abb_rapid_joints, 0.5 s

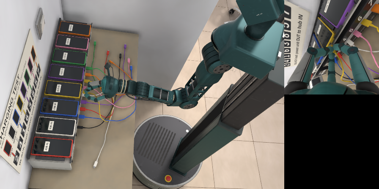R joints -32 -4 124 156 23 25, 511 228 141, 77 36 -53, -51 -16 -85, 3, tips 0 -2 147, 12 7 152, -12 7 152. Torso joints 663. Base. Camera 205 733 1228, 7 -49 -87, -89 -41 17
MoveAbsJ [-31.7,-4.1,123.5,155.8,23.0,24.9], vmax, fine, tool0;
g_MoveTo 3.2;
Set_thumb [0.0,-2.5,147.3];
Set_index [11.7,6.8,151.9];
Set_middle [-11.9,6.8,152.1];
Set_torso [663.3];
Set_base [0.0,0.0,0.0];

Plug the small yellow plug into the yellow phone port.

MoveAbsJ [-31.4,-3.2,122.5,156.5,22.9,24.3], vmax, fine, tool0;
g_MoveTo 0.0;
Set_thumb [0.0,-1.6,146.5];
Set_index [-3.1,-1.5,143.3];
Set_middle [3.2,-1.6,143.4];
Set_base [0.3,0.0,0.0];
